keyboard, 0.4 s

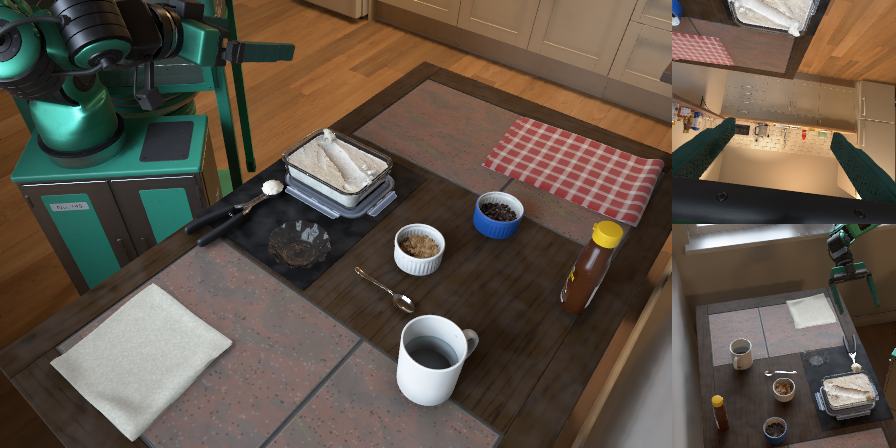R -130 385 791, 54 40 74, -80 -2 60, 128. Camera 1506, 0 71 71, 100 0 0

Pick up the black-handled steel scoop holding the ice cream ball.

> a3 f11 s2 k1 j1 x18
